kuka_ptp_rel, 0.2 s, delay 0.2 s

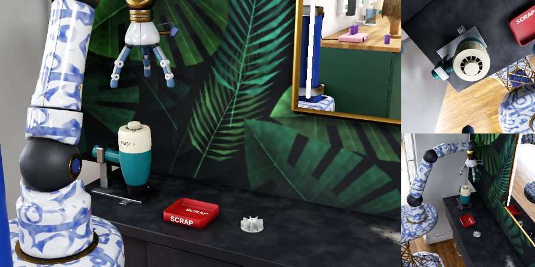R joints -7 19 0 76 0 84 165, 529 54 1165, 1 -1 -100, -93 -37 -1, 142, tips 0 -82 147, 71 41 147, -71 41 147. Torso joints 541. Base. Camera -781 -666 1481, 88 38 -30, 39 -92 0

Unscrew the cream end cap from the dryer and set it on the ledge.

PTP_REL {A1 -0.37, A2 -1.00, A3 0.04, A4 3.21, A5 -0.02, A6 -2.22, A7 0.41}
SET_thumb({thumb_x 0.0, thumb_y 3.9, thumb_z 0.0})
SET_index({index_x -2.9, index_y -1.9, index_z -0.1})
SET_middle({middle_x 2.9, middle_y -1.9, middle_z -0.1})
